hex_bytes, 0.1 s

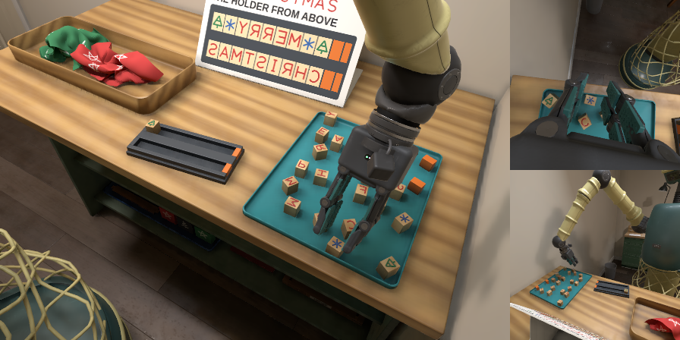R 132 435 296, -31 88 -37, -77 0 64, 35. Base. Camera 523, 1 73 69, 100 -1 0

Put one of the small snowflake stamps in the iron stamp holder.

7DA80C83D7F0804818AFC800800800
